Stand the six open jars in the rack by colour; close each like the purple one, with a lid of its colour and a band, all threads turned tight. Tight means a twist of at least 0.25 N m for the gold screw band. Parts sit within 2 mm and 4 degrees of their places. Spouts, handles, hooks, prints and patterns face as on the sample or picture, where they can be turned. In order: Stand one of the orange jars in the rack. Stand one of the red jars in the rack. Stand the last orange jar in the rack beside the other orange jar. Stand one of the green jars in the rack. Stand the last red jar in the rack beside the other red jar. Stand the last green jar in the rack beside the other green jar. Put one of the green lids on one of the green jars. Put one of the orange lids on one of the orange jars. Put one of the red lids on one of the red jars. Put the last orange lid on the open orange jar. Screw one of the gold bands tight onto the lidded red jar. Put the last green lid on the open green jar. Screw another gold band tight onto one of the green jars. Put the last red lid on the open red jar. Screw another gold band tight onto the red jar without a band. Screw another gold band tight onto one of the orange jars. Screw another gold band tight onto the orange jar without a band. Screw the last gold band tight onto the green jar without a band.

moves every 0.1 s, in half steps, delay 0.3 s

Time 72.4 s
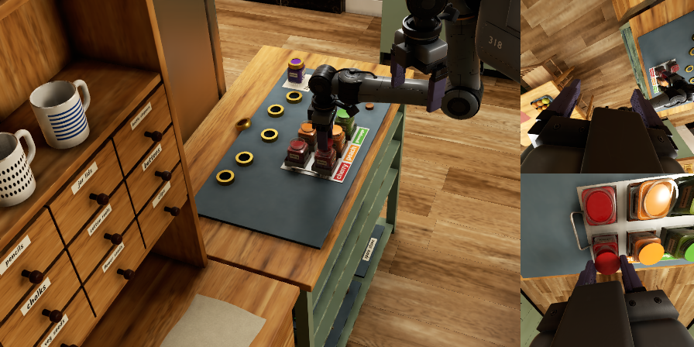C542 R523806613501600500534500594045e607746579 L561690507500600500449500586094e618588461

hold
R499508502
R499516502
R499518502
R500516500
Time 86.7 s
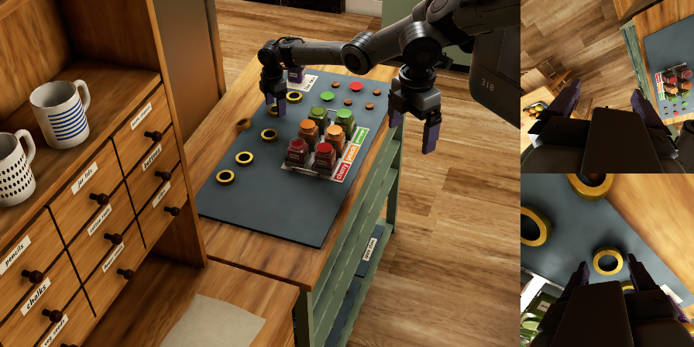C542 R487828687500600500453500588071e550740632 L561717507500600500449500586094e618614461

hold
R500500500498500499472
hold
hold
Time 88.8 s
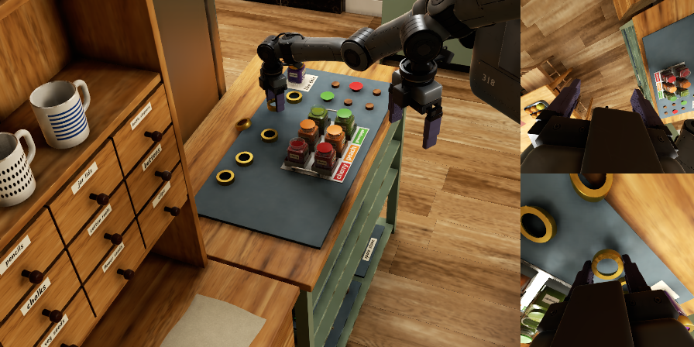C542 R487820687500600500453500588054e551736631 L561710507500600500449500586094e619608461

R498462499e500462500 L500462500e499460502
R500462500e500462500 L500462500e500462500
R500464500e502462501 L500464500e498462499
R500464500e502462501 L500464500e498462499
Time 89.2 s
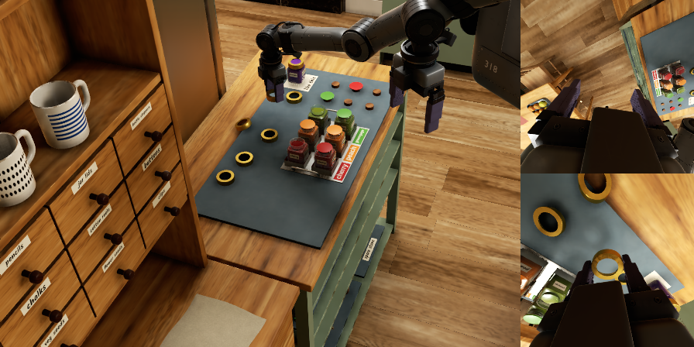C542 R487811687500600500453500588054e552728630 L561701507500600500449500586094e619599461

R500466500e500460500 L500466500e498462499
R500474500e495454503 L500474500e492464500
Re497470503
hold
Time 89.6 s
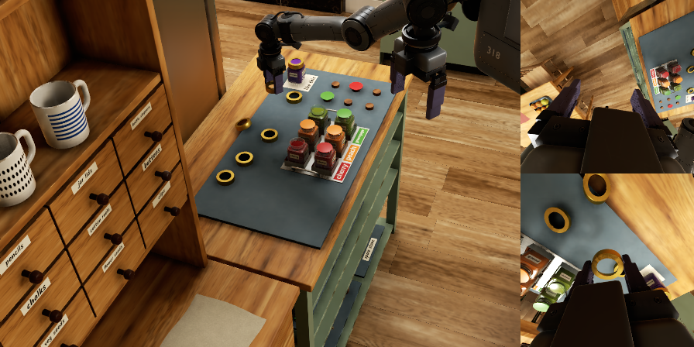C542 R487802687500600500453500588054e551719631 L561693507500600500449500586094e619591461

hold
hold
hold
R510500480500476500500
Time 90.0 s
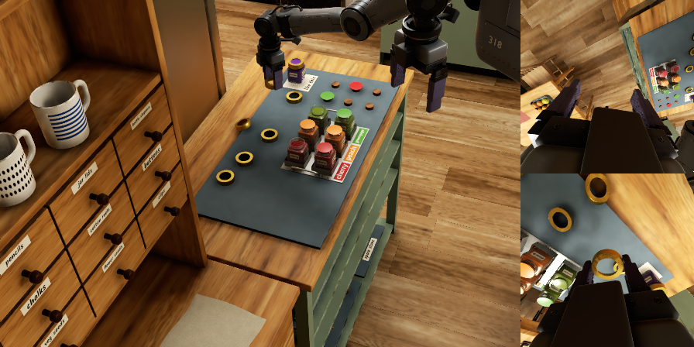C542 R487800687501600500453500588054e551715631 L561691507500600500449500586094e618588461

R522502454500448500500
R539508426500424500500
R543506411500406500500
R549506404498398499500
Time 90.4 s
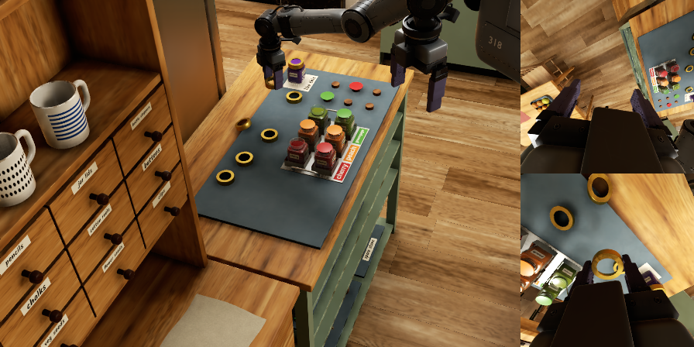C542 R488800684500600500442500581054e556722627 L561690507500600500449500586094e618588461

R550506402498394499500
R548506402498394499500
R548506402498394499500
R548506402498394499500e530532413
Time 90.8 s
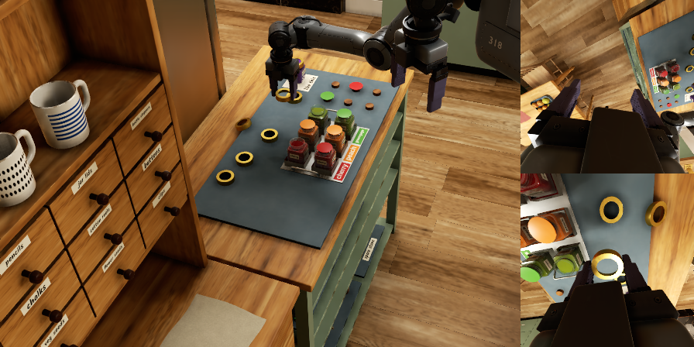C542 R498801664500600501403500523054e569736614 L561690507500600500449500586094e618588461

R548506402501394498500e537530398
R547508399501394498500e542524400
R547506404501394498500e551518407
R547506405499396498500e556510418
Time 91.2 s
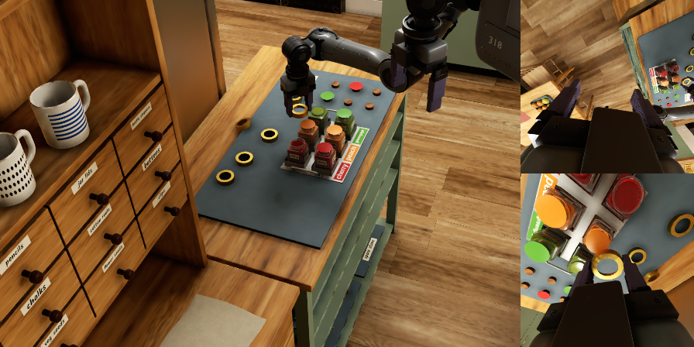C542 R509802643499600500416500445054e577743596 L561690507500600500449500586094e618588461

R544506409498402499500e555504435
R533508432500422500500e549502462
R520510460500446500500e533502487
R510508482498472499500e514500496
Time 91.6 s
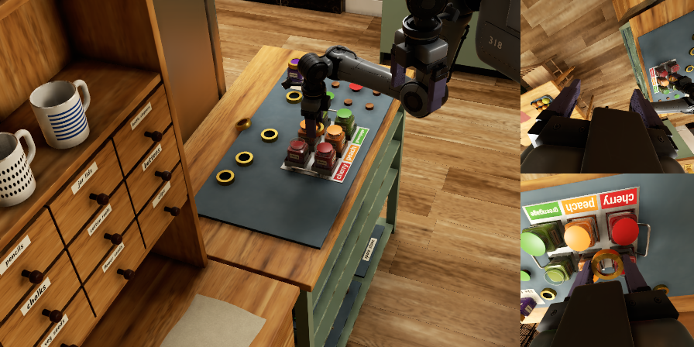C542 R519803621500600500482500402054e589746578 L561690507500600500449500586094e618588461

Re502500499
hold
hold
R498512499500468500500
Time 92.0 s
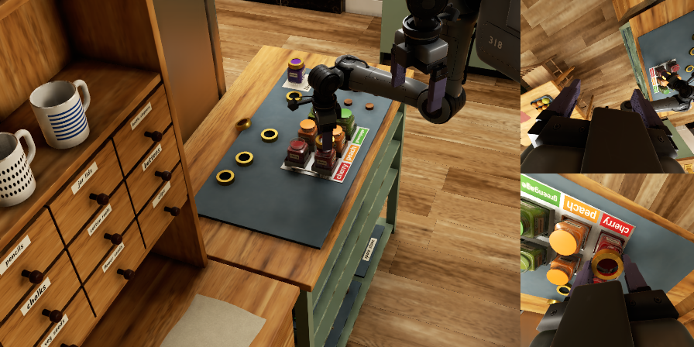C542 R523805613500600500516500401054e594746577 L561690507500600500449500586094e618588461

R498522499500440500500
R499524502500446500500
R500522500500470500500
R500512500500514500500
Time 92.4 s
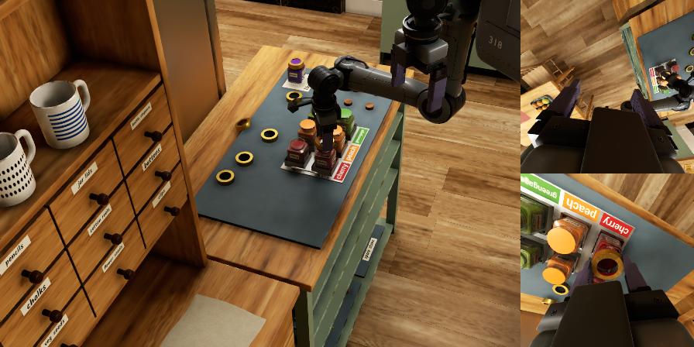C542 R523807613500600500533500405054e594746581 L561690507500600500449500586094e618588461

R500504500500556500500
R500502500500586500500
R500502500499606502500
R500502500500616500500
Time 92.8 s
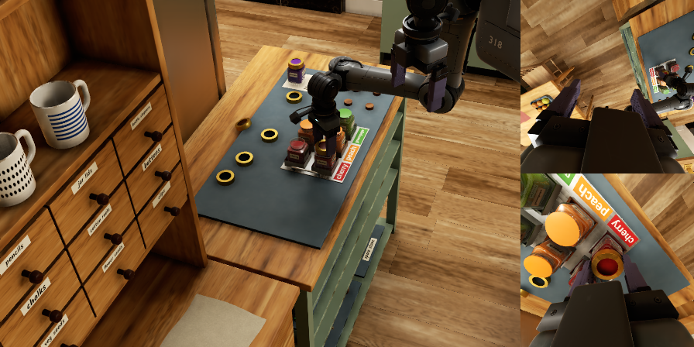C542 R523810613500600500539500408054e597746586 L561690507500600500449500586094e618588461

R500502500500616500500
R500502500499616502500
R500502500499618502500
R500502500500616500500
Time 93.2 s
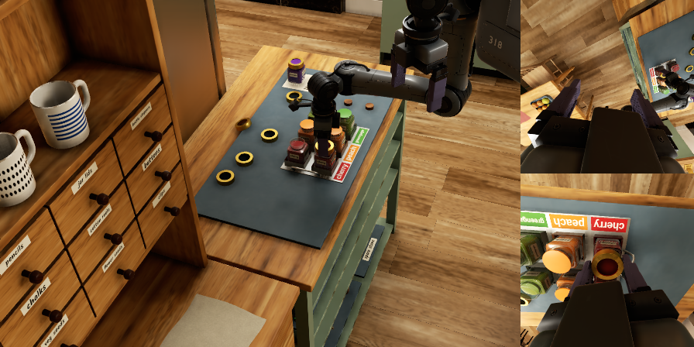C542 R523810613501600500461501408054e601746582 L561690507500600500449500586094e618588461

R500502500499616502500
R500502500499616502500
R500502500499616502500
R500502500499616502500
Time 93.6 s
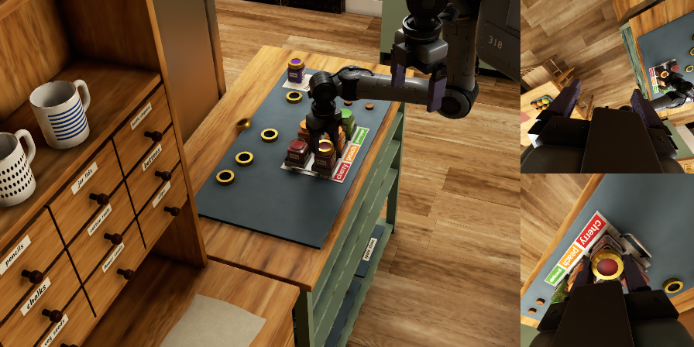C542 R523811613500600500404500471054e605746580 L561690507500600500449500586094e618588461

R500502500499616502500
R500502500499618502500
R500502500500616500500
R500502500500616500500
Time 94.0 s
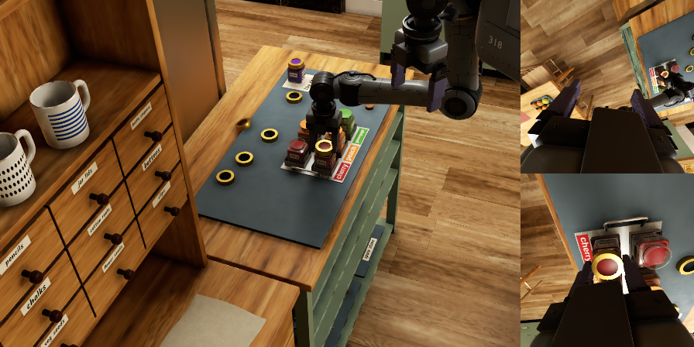C542 R523811613500600500417500556054e606745579 L561690507500600500449500586094e618588461

R500502500499616502500
R500502500502616501500
R500502500502616501500
R500502500499616502500e477502499
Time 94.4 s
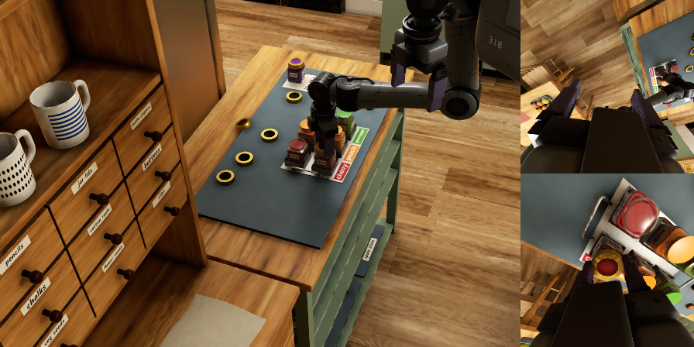C542 R523811613500600500490500600054e606746579 L561690507500600500449500586094e618588461

R500502500500616500500
R500502500500614500500
R500502500500614500500
R500502500500614500500
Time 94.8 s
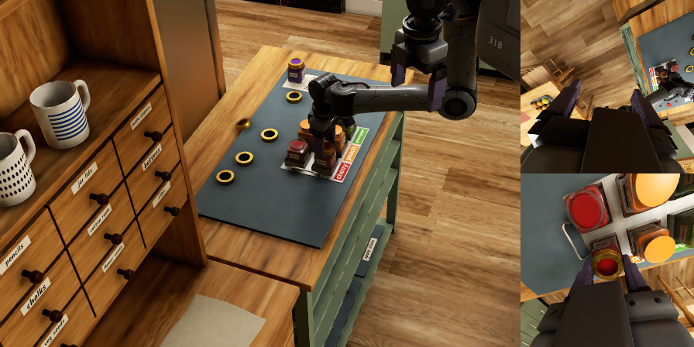C542 R523811613500600500572500570054e601746580 L561690507500600500449500586094e618588461

R500502500500616500500e475500493
R500502500500616500500e485498494
R500502500500614500500e495500496
R500502500500614500500e499500498
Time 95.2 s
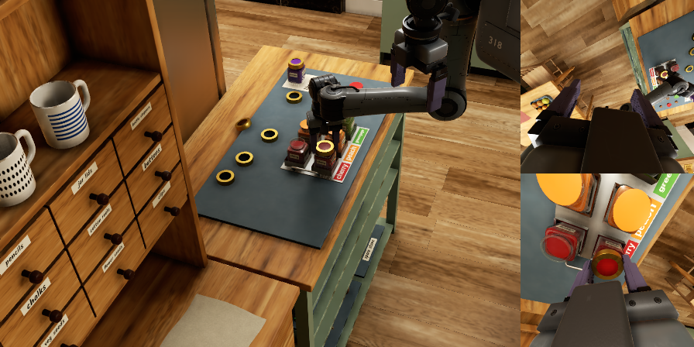C542 R523811613500600500599500489054e596746580 L561690507500600500449500586094e618588461

R500502500500614500500e499500498
R500502500500614500500e497500497
R500502500500614500500e499502496
R500502500500614500500e499502496
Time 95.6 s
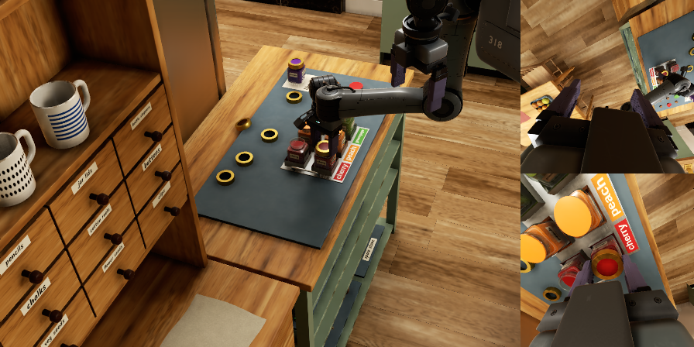C542 R523811613500600500554500416054e595746580 L561690507500600500449500586094e618588461

R500502500499614502500e500502494
R500502500499614502500e496500493
R500502500500612500500e491498489
R500502500500602500500e484498485
